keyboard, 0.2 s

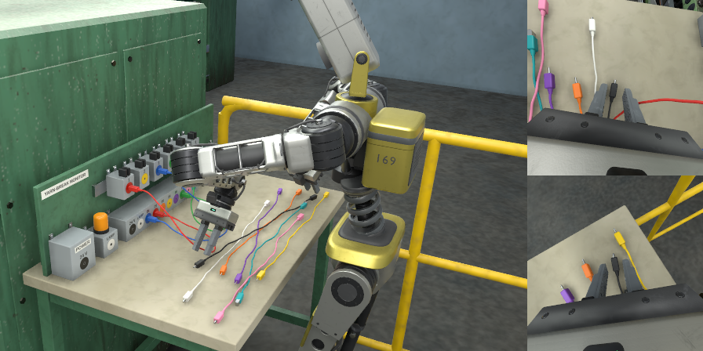R 211 761 1739, 38 81 45, 77 0 -64, 28. L -123 760 1292, -33 81 -49, -83 0 55, 29. Base. Camera 809, 2 38 92, 100 -6 0

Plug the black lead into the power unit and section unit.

R> d2 f17 w4 L> a2 f16 s3
